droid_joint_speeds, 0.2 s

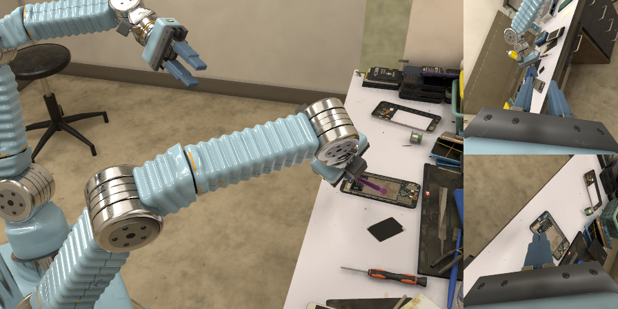R joints -9 22 -17 63 12 68 64, 640 -267 78, 47 34 -81, 83 14 54, 1. L joints -32 1 -9 93 46 56 40, 453 -11 221, 25 -91 -33, -44 19 -87, 30. Torso joints 236. Camera 166 -832 695, 31 72 -62, 90 -44 -6

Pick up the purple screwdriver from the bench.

[-0.21, -0.32, 0.17, 0.39, -0.57, -0.31, -1.24, 1.00, -0.03, 0.59, 0.06, -0.77, -0.33, 0.08, -0.44, 0.68, 0.000]
